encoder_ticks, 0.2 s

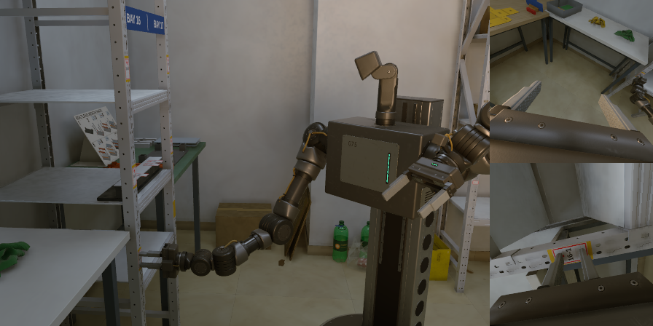R joints 30 1 6 52 40 8 -87, 713 -487 679, 71 -70 1, 1 -1 -100, 30. L joints 1 121 17 142 -35 -9 -39, 465 328 1053, 77 -28 -58, -34 -94 0, 110. Torso joints 575. Base. Camera 1327 806 1380, -62 -74 -25, -77 64 0
2390,2056,2114,2642,2498,2141,1061,30,2061,3429,2247,3667,1646,1950,1599,110,575,0,0,2048

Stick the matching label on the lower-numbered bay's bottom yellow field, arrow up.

2397,2059,2117,2629,2495,2145,1065,31,2056,3431,2249,3666,1648,1949,1600,110,575,0,0,2048
